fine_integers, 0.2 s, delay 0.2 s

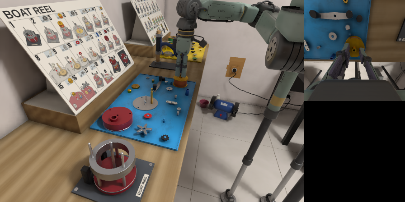R 500 -219 70, 0 0 -100, -25 -97 0, 27. Camera 586 512 387, 5 -84 -55, -100 -6 1
49952,-21935,7019,-31135,3993,-8,2655

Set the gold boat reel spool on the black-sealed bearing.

50113,-21996,5895,-31135,3992,-21,2653
